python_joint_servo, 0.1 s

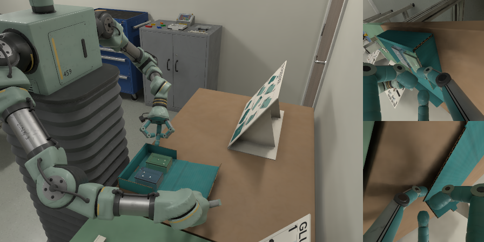R joints 45 21 -41 57 109 -91 -51, 572 -103 14, -1 67 -74, 0 74 67, 10, tips 0 0 147, 17 9 108, -17 10 109. L joints 6 52 -41 128 74 -52 -11, 327 107 52, 24 -73 -64, -21 61 -77, 13, tips 0 -5 144, 16 -9 108, -17 -10 108. Torso joints 490. Base. Camera 725 -655 688, -31 79 -53, 93 36 1
right.servo_j([0.790, 0.372, -0.720, 1.003, 1.906, -1.582, -0.892])
right.gripper.move(0.010)
right.move_thumb(0.000, 0.000, 0.147)
right.move_index(0.017, 0.009, 0.108)
right.move_middle(-0.017, 0.010, 0.109)
left.servo_j([0.102, 0.909, -0.723, 2.241, 1.286, -0.907, -0.195])
left.gripper.move(0.013)
left.move_thumb(0.000, -0.005, 0.144)
left.move_index(0.016, -0.009, 0.108)
left.move_middle(-0.017, -0.010, 0.108)
torso.move(0.490)
base.move(0.000, 0.000, 0.000)

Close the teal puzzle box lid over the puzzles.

right.servo_j([0.791, 0.364, -0.724, 1.008, 1.897, -1.576, -0.881])
right.gripper.move(0.011)
right.move_thumb(0.000, 0.000, 0.146)
right.move_index(0.017, 0.009, 0.109)
left.servo_j([0.104, 0.894, -0.729, 2.239, 1.271, -0.924, -0.179])
left.gripper.move(0.014)
left.move_thumb(0.000, 0.007, 0.151)
left.move_middle(-0.017, -0.010, 0.109)
